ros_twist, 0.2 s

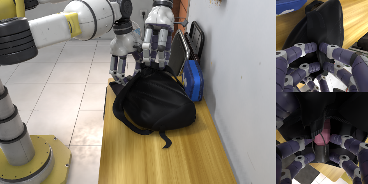R 694 221 40, 20 -8 -98, -45 -89 -2, 46, tips 30 -38 233, 29 33 232, -29 34 232, -29 -34 232. L 812 193 169, 11 -57 -82, 3 -82 57, 2, tips 29 3 228, 29 -25 228, -29 -15 222, -29 13 224. Camera 1091 -690 741, -30 73 -61, 93 38 0

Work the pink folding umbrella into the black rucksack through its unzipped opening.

right_twist: {linear: {x: -0.010, y: 0.005, z: 0.006}, angular: {x: 0.01, y: -0.14, z: 0.00}}
right_gripper: {position: 0.059}
right_thumb: {thumb_x: 0.000, thumb_y: -0.060, thumb_z: 0.016}
right_index: {index_x: 0.000, index_y: 0.092, index_z: 0.022}
right_middle: {middle_x: 0.000, middle_y: 0.093, middle_z: 0.023}
right_ring: {ring_x: 0.000, ring_y: -0.092, ring_z: 0.023}
left_twist: {linear: {x: 0.000, y: 0.000, z: 0.000}, angular: {x: 0.00, y: 0.00, z: 0.00}}
left_gripper: {position: 0.000}
left_thumb: {thumb_x: 0.000, thumb_y: 0.000, thumb_z: 0.000}
left_index: {index_x: 0.000, index_y: 0.000, index_z: 0.000}
left_middle: {middle_x: 0.000, middle_y: 0.000, middle_z: 0.000}
left_ring: {ring_x: 0.000, ring_y: 0.000, ring_z: 0.000}
